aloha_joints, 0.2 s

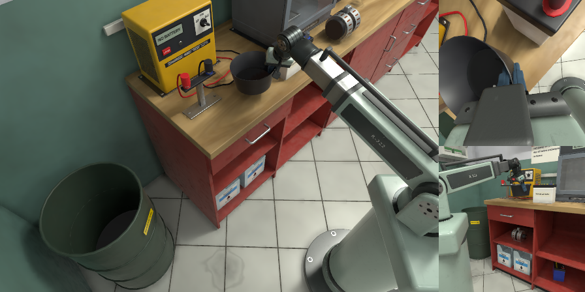R joints 50 105 33 81 -10 -79 42, 464 -551 962, 15 -44 -89, -99 1 -17, 10. Camera 590 361 1682, 8 -59 -80, -100 -5 -6
[0.874, 1.827, 0.033, 0.081, -0.170, -1.374, 0.737, 0.10]

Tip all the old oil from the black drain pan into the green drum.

[0.875, 1.828, 0.032, 0.080, -0.161, -1.367, 0.739, 0.00]
